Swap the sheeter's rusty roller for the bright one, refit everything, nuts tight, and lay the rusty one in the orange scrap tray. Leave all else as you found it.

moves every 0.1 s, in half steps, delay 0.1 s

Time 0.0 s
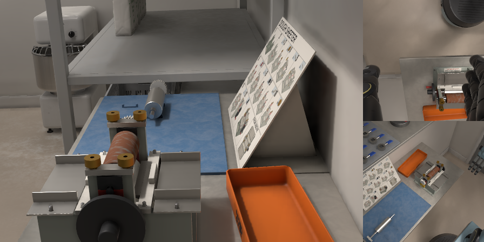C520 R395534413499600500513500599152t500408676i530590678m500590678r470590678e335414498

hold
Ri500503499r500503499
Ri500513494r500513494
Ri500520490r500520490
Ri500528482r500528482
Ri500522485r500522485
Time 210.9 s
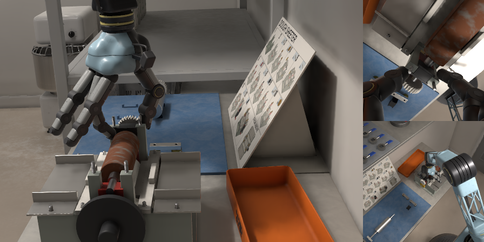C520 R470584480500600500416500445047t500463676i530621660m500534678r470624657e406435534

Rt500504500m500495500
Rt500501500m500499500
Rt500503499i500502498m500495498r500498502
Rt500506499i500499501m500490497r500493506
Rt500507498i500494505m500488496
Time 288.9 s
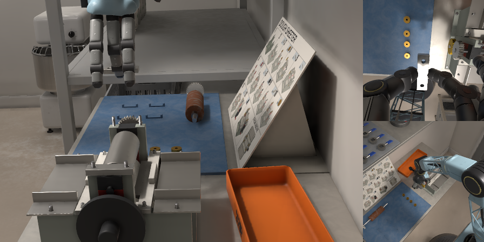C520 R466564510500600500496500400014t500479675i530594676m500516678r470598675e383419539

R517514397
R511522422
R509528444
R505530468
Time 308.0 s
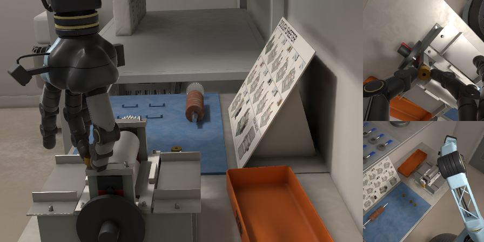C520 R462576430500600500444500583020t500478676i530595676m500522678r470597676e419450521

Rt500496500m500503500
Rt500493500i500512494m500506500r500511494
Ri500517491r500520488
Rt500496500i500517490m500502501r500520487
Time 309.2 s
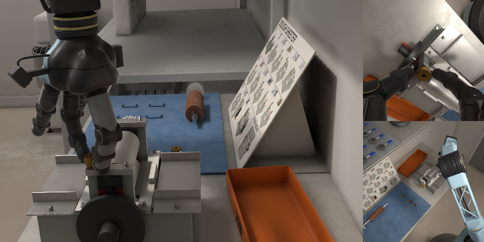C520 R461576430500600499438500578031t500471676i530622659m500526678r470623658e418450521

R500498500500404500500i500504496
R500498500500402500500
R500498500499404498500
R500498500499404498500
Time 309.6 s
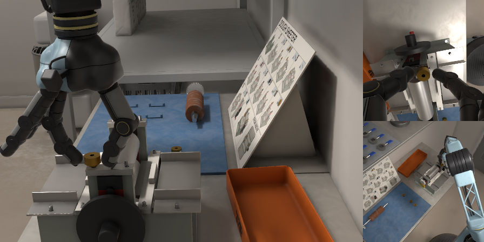C520 R461576430500600500402500520031t500471676i530622660m500526678r470625656e413445515

R500498500500402500500i500505496
R498498501500402500500
R498500501500402500500i500503497
R500498500499404498500
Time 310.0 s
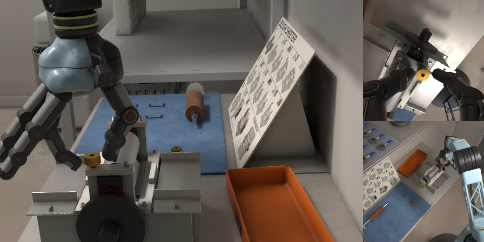C520 R461576430500600500413500450031t500471676i530625657m500526678r470625657e407442509

R501498502499404498500
R500500503500404500500
R498498501500402500500
R500498500500402500500
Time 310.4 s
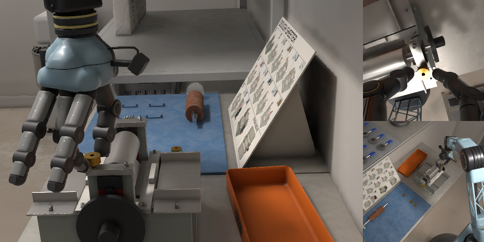C520 R461576431500600500467499405031t500471676i530625656m500526678r470625657e401440503

R500498500500404500500
R500500500500404500500
R499500498499404498500
R499500498499402498500
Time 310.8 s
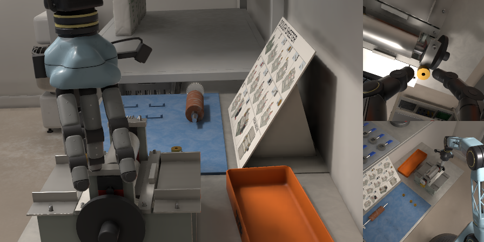C520 R462576431500600500538500407031t500471676i530625656m500526678r470625657e395438496

R498498501500402500500
R500498500500404500500e469500461
R500498500500404500500
R499500498500404500500
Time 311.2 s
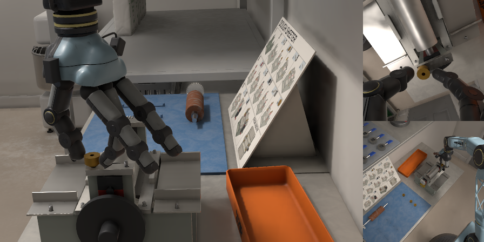C520 R462576431500600500590500455031t500471676i530625656m500526678r470625657e389438489

R500500503500402500500
R498500501500402500500
R499500498500404500500
R500500500500404500500
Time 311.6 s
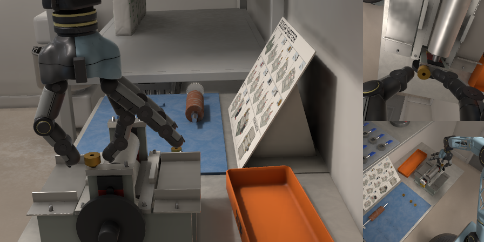C520 R461576431500600500597500526031t500471676i530625656m500526678r470625657e383438482

R500500500500404500500
R500498500499402498500
R500498500499402498500
R500500500500404500500
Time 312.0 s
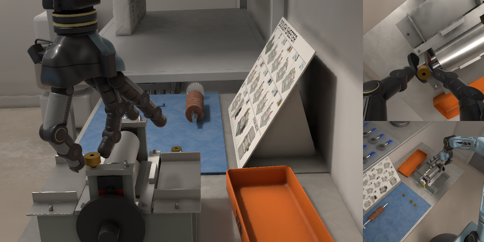C520 R462576431500600500555500583031t500471676i530625656m500526678r470625657e378440476

R500500500500404500500
R500500500500404500500
R498498501499404498500e470518463
R500500500499402498500
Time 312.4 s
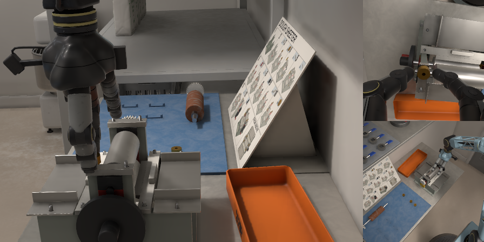C520 R462576431500600500487500599031t500471676i530625656m500526678r470625657e372443469

R499500498500402500500
R500500500500404500500
R500500503500404500500
R500500500499420498500t500503500m500496500
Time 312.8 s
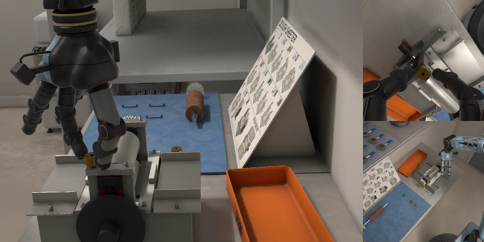C520 R462576431500600500425500566031t500471676i530625656m500526678r470625657e367447461

R500500500500458500500t500505500m500494500
Rt500505500
Rt500505500m500494500
Rt500502500m500494500
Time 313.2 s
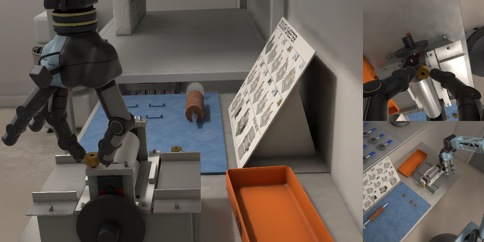C520 R462576431500600500410500543023t500475676i530625656m500521678r470625657e364450457

Rt500502499i500499501m500496498
Rt500510497i500495504m500485494r500495504
Rt500517493i500493506m500476488r500493506
R500500500500518500500t500520492i500493506m500472487r500493506
R500500500500556500500i500492506r500492506
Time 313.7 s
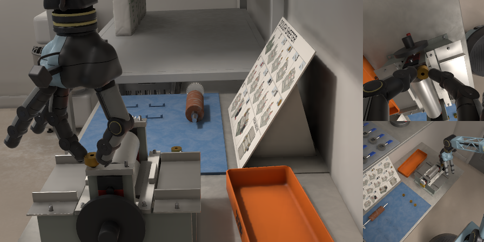C520 R462576431500600500410500544018t500477675i530620661m500518678r470620661e364450458

R501498502500586500500i500492506m500472487r500492506
R500498500500596500500i500492506r500492506
R500500500500598500500i500492505r500492505
R500498500500598500500i500492505r500492505
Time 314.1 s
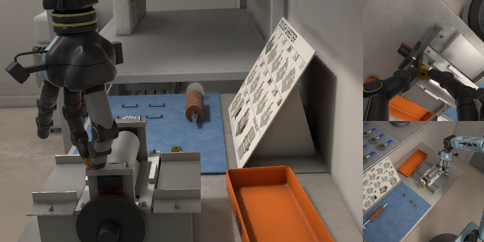C520 R462576431500600500452500588017t500478675i530612667m500519678r470612667e368446463

R500498500501598502500i500492505r500492505e523486528
R500500500501598502500i500492505r500492505
R500500500500598500500i500492504r500492504
R500498500500598500500
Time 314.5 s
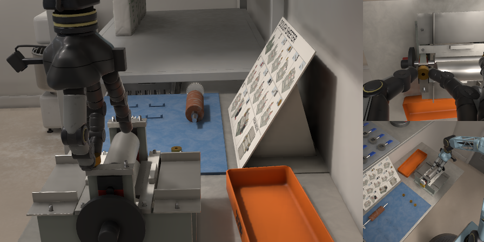C520 R462576431500600500522500597017t500478675i530602673m500519678r470602673e373442470

R500500500502596499500
R500500500503596500500i500496501r500496501
R500500500501598502500
R500500500501598502500
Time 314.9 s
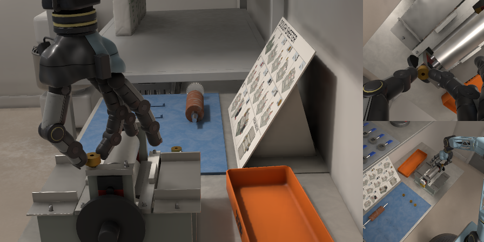C520 R462576431500600501581499559017t500478675i530596676m500519678r470596676e379440477

R500500500500598500500
R499500498500598500500
R500500500500596500500
R500500500501596502500
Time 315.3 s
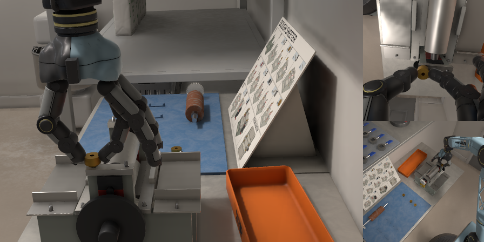C520 R462576431500600500600500490017t500478675i530594676m500519678r470594676e385438484

R498500501501598502500
R498500501500598500500
R498500501500598500500
R498500501500598500500
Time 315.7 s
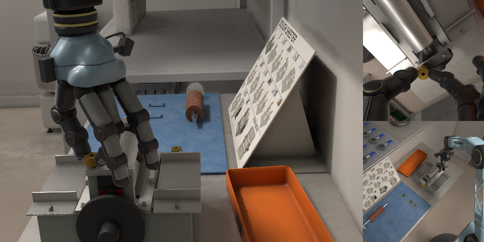C520 R462576431500600500569500427017t500478675i530594676m500519678r470594676e390438491

R498502501501596502500
R498500501501596502500
R498502501501598502500
R500502503500598500500
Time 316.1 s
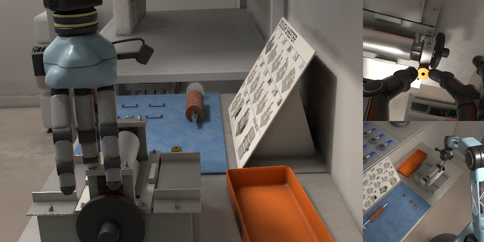C520 R462576430500600500504500400017t500478675i530594676m500519678r470594676e396438498

R500502503500596500500e523506525
R500502503500596500500
R500502503501598502500
R500502503501598502500
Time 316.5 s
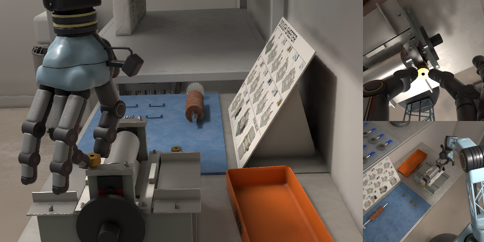C520 R462576430500600500437500422017t500478675i530594676m500519678r470594676e401440504

R500502503501598502500
R500502503500598500500
R501504502500596500500
R501502502501596502500
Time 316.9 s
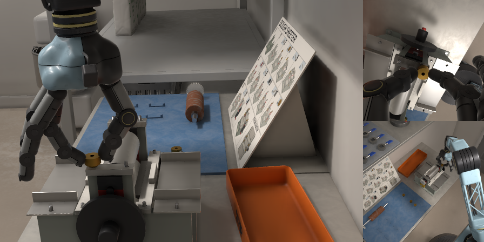C520 R461575430500600500401500484017t500478675i530594676m500519678r470594676e408442510

R501504502501598502500
R501504502501598502500
R501502502500596500500
R501504502500596500500t500517494m500473488
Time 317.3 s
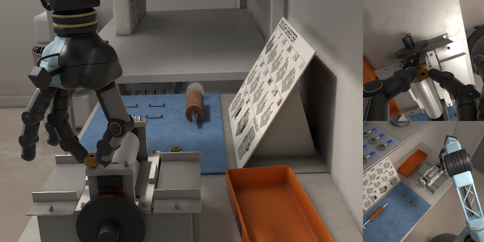C520 R461575430500600500415500553017t500478675i530594676m500519678r470594676e414446517

R501504502500572500500t500508497m500486495
R501504502501534502500t500499500m500499500
Rm500501500
hold
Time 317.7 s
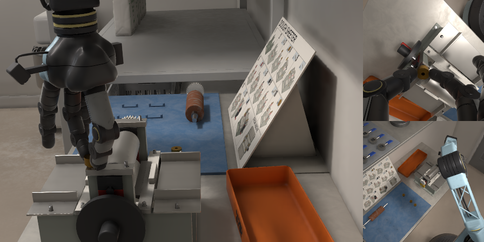C520 R461575431500600500444500583019t500477675i530594676m500520678r470594676e418449522

Rt500499500m500501500
Rt500499500i500504498m500502500r500504498
Rt500495500i500507497m500506500r500507497
R500500500t500494500i500515492m500506500r500515492
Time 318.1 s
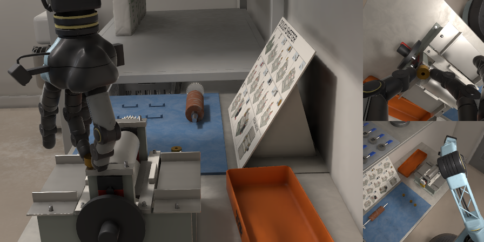C520 R462576431500600500444500583023t500475675i530596675m500522678r470596675e419450522

Ri500521488m500504500r500521488
Rt500498500i500519488r500519488
Ri500515489r500515489
Ri500509493r500509493
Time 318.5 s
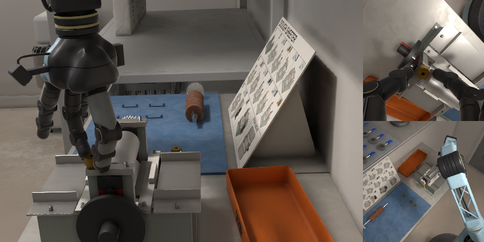C520 R462576431500600500443500582033t500470675i530617663m500527678r470617663e419450522

hold
Ri500503497r500503498
Ri500501499
R500500500500476500500
R500500500499438498500
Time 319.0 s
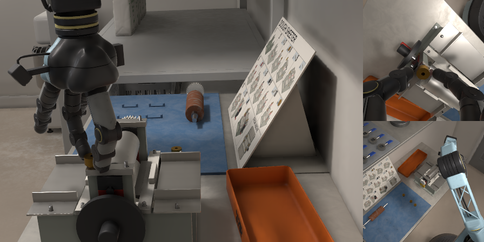C520 R462576431500600500443500582033t500470675i530624658m500527678r470624657e419450522

R499498498499410498500r500501499
R498498501500402500500
R500498500500402500500
R500500500499402498500r500502498
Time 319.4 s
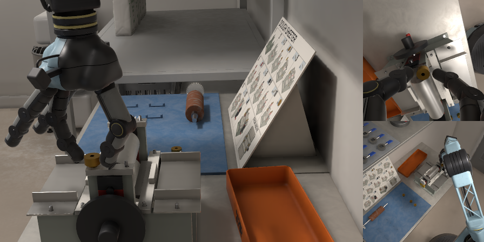C520 R461576431500600500408500539033t500470675i530625657m500527678r470623658e414446517

R500500500499402498500
R501498502499404498500
R501498502500404500500
R498498501500402500500
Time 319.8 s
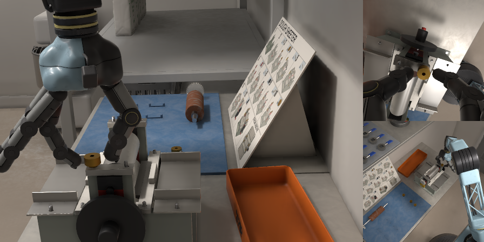C520 R462576431500600500405500469033t500470675i530625657m500527678r470623659e408442510

R499498498499402498500
R500500500499404498500
R498500501500404500500
R500500500500402500500
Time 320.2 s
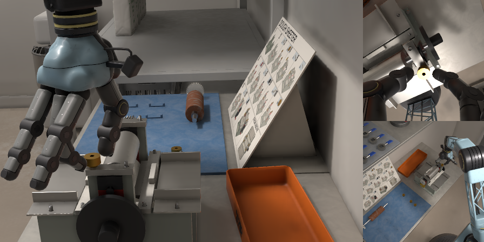C520 R462576431500600500449500414033t500470675i530625657m500527678r470623659e402440504

R499498498500402500500
R499498498499404498500e467494465
R500500500499404498500
R498500501500404500500
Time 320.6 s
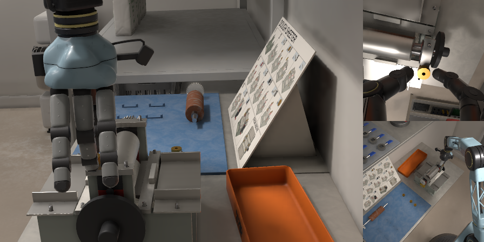C520 R462576431500600500519500402033t500470675i530625657m500527678r470623659e396438497

R498500501500404500500
R500498500500402500500
R500498500500402500500
R500500500500404500500
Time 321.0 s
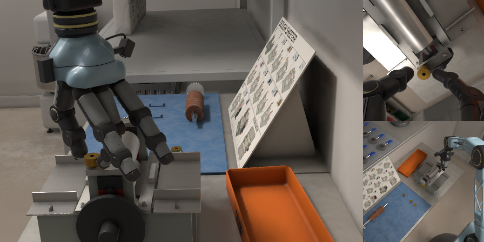C520 R462576431500600500579500439033t500470675i530625657m500527678r470623659e390438490

R500500500499404498500
R499500498499404498500
R500498500500402500500
R500500500500402500500e472508461
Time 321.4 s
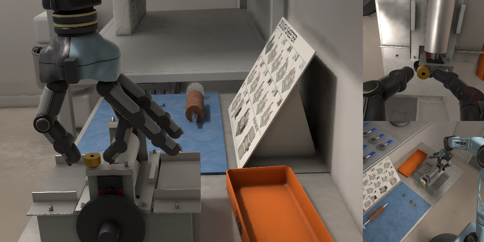C520 R462576431500600500600500506033t500470675i530625657m500527678r470623659e384438484

R500500500500402500500
R497500500500404500500
R500500500499404498500
R500500500499404498500
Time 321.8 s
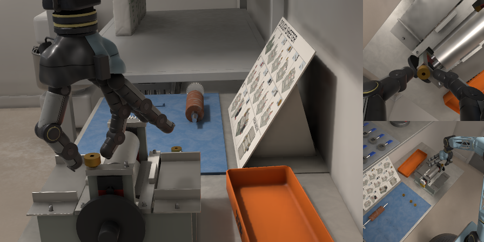C520 R462576431500600500571500571033t500470675i530625657m500527678r470623659e379440477

R500500500500402500500
R500500500500402500500
R500500500499404498500
R497498500499404498500
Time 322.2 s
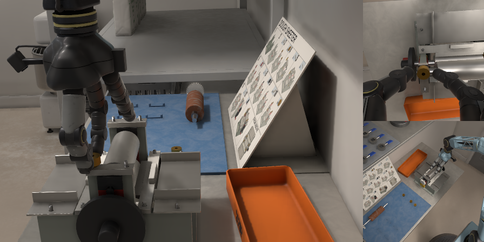C520 R462576431500600500506500600033t500470675i530625657m500527678r470623659e373443470

R498500501498404501500e472522461
R500502500498404501500
R500500500500402500500
R500498500500404500500m500499500r500502498
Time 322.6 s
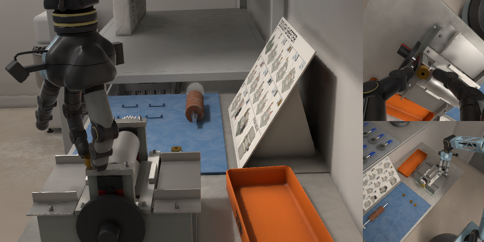C520 R462576431500600500440500580033t500470675i530625657m500527678r470623659e367447462

R500500500500436500500t500503501m500495500
R500502500500474500500t500504501
R501500502m500495500
Rt500505500m500495500
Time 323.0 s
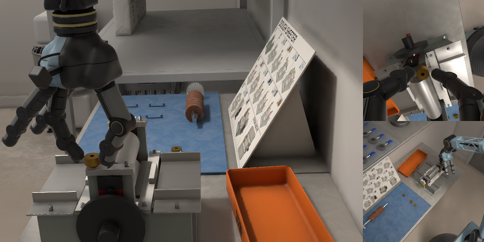C520 R462576431500600500410500543028t500472676i530625657m500523678r470622659e364450457

Rt500506500m500495500
Rt500506500m500498500
Rt500506498i500498501m500491497r500502498
Rt500512495i500493506m500480492r500498501
Rt500519492i500493506m500471486r500494505
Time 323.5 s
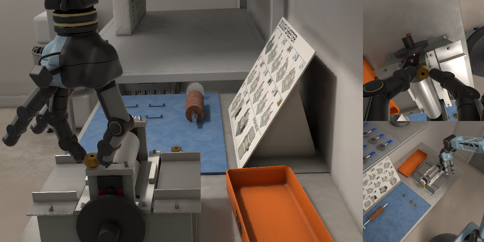C520 R462576431500600500410500543021t500476677i530624657m500520679r470622659e364450457

R500500500500502500500i500492506m500471486r500492506
R500500500502532499500t500520492i500492506m500470486r500494505
R500498500502570499500t500519492i500492506m500471487r500495503
R501498502500592500500i500492505r500498501
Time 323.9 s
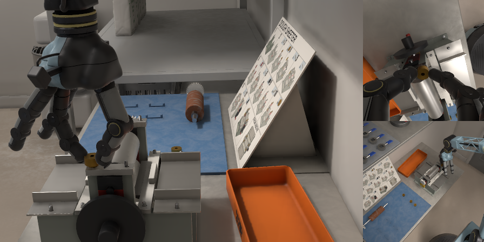C520 R462576431500600500414500551017t500478676i530615664m500519678r470611668e365450458

R501500502500598500500i500492505r500498501
R501498502500598500500i500492505r500494503
R501498502501598502500i500492505r500494504
R502500499501598502500i500492505r500494504
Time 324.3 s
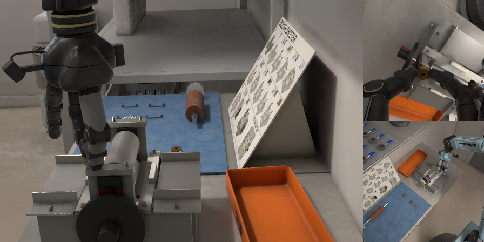C520 R462576431501600500467500594017t500478675i530606670m500519678r470608670e370444465

R502500499500598500500i500493504r500494503
R500500500500598500500r500498501
R500500500500598500500
R500500500501596502500r500498500
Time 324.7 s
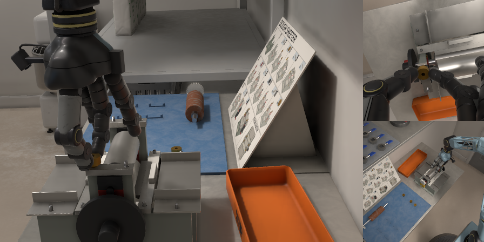C520 R462576431500600500538500593017t500479675i530598675m500519678r470600674e376441473

R500500500501596502500
R502500499500598500500e523494528
R500500500500598500500m500470486r500496502
R499500498500598500500
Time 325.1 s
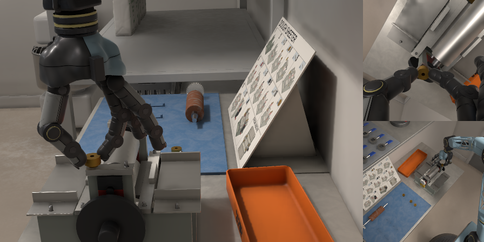C520 R462576431500600500589500545017t500478675i530597676m500519678r470598675e381439480

R499500498501598502500
R499500498501596502500
R499500498500596500500
R498500501500598500500
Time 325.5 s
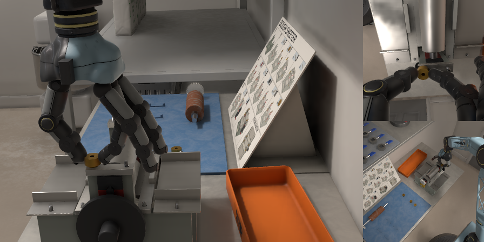C520 R462576431500600500597500475017t500479675i530597676m500519678r470595676e387438486

R498500501500598500500
R498502501501598502500
R498500501501598502500
R498502501501596502500
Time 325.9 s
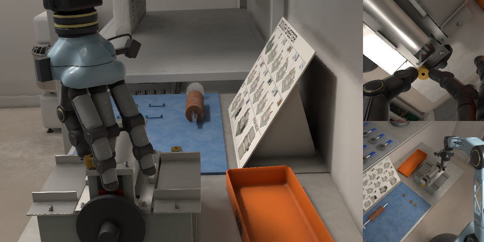C520 R462576431500600500556500417017t500479675i530597676m500519678r470594677e392438493

R498502501500596500500
R498502501500598500500
R498502501500598500500
R498502501501598502500
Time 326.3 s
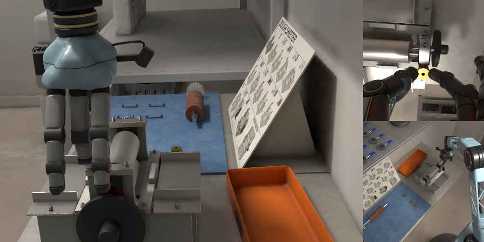C520 R462576430500600500487500401017t500479675i530597676m500519678r470594677e398439500

R500502503503596500500
R500502503501596502500
R500502503501598502500
R500502503500598500500
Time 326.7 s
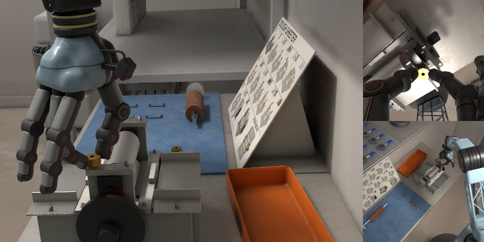C520 R462576430500600500425500433017t500478675i530597676m500519678r470594677e404441506

R500502503500598500500
R501502504501596502500
R501504504501596502500
R503504503501598502500e528518526
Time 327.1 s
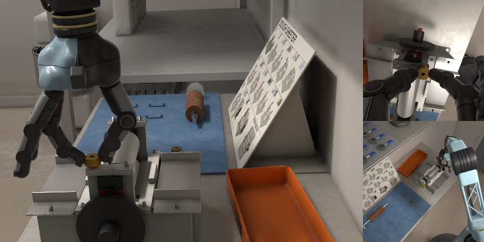C520 R461576430500600500400500500017t500479675i530597676m500519678r470594677e410444513

R503504503500598500500
R501504502502596499500
R501504502503590500500t500513496m500477491
R501504502501558502500t500504499m500492498
